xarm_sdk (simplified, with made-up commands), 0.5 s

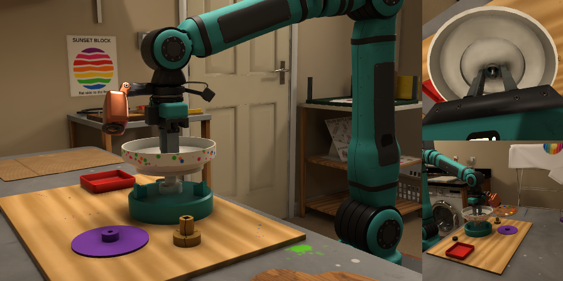R 532 -298 119, 0 0 -100, 54 84 0, 35. Camera 1222 253 316, -83 -54 -18, -54 84 -2
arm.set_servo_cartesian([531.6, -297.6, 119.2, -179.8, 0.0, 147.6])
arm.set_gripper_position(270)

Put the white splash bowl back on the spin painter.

arm.set_servo_cartesian([531.9, -297.1, 107.8, -179.8, 0.0, 147.6])
arm.set_gripper_position(231)
